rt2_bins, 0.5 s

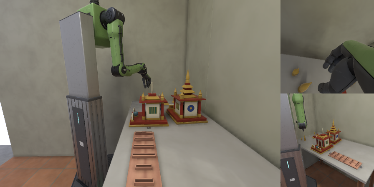R 462 -164 180, 1 -4 -100, 100 4 1, 34, tips 15 22 125, 23 72 126, 6 71 125, -10 40 66. Base. Camera -607 -813 354, 81 55 -19, 56 -83 -3

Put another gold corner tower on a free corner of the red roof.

0 154 165 69 136 129 141 164 128 128 128 128 128 128 128 128 128 128 128 128 128 128 128
